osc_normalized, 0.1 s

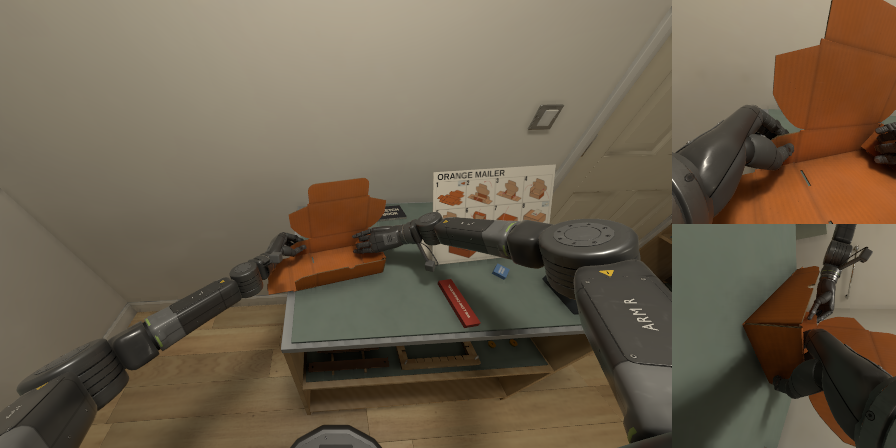R 639 -124 843, 66 23 -72, -33 95 0, 50, tips 15 32 125, 21 108 123, 4 86 125, -13 72 122, -28 107 100. L 622 113 854, 45 -68 -58, -89 -26 -38, 0, tips 19 -44 122, 22 -56 126, 4 -51 125, -12 -46 122, -27 -47 108. Base. Head 0 38. Camera 97 0 1397, 76 0 -65, 0 -100 0

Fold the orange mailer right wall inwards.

[0.000, 0.000, 0.000, 0.000, 0.000, 0.000, 0.18, 0.014, 0.082, -0.013, 0.000, -0.024, 0.006, 0.002, 0.014, 0.000, -0.004, 0.016, 0.002, -0.002, -0.029, 0.018, 0.000, 0.000, 0.000, 0.000, 0.000, 0.000, 1.00, 0.000, 0.000, 0.000, 0.000, 0.000, 0.000, 0.000, 0.000, 0.000, 0.000, 0.000, 0.000, 0.000, 0.000, 0.000, 0.000, 0.000, 0.000, 0.000, 0.000]
